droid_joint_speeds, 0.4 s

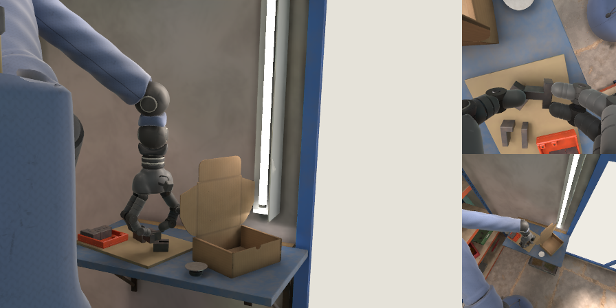R joints 125 4 113 127 49 14 52, 435 -642 75, 0 0 -100, 1 100 0, 33, tips 0 -30 159, 15 26 160, -15 25 160. Torso joints 520. Base. Camera -735 -10 516, 79 -59 -17, -60 -80 3

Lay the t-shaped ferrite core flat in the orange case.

[-0.10, -0.11, 0.00, -0.09, 0.12, 0.02, -1.31, 0.88, 0.000, 0.005, -0.002, 0.000, -0.003, -0.002, 0.000, -0.003, -0.002, 0.001, 0.000, 0.000, 0.000]
